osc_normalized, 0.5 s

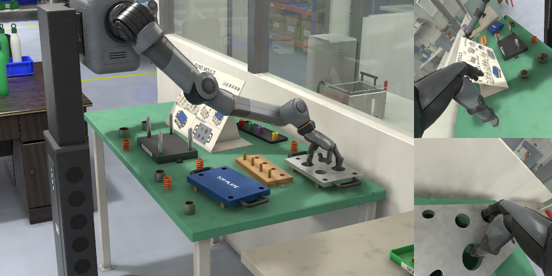R 685 -384 38, 1 0 -100, 68 -73 0, 77, tips 17 0 123, 28 93 125, 6 93 124, -13 40 66. L 420 499 253, -1 -1 -100, -26 96 -1, 96, tips 17 13 122, 29 -106 123, 6 -107 125, -18 -107 121. Base. Camera -492 -2001 828, 39 86 -33, 91 -42 -1

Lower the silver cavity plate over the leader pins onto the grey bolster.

[0.000, 0.000, -0.002, 0.000, 0.000, 0.000, -0.36, -0.001, 0.037, 0.000, -0.003, -0.033, 0.000, 0.000, -0.029, 0.000, 0.000, 0.000, 0.000, 0.000, 0.000, 0.000, 0.000, 0.000, 0.000, -1.00, 0.000, 0.000, 0.000, 0.000, 0.000, 0.000, 0.000, 0.000, 0.000, 0.000, 0.000, 0.000, 0.000, 0.000, 0.000]
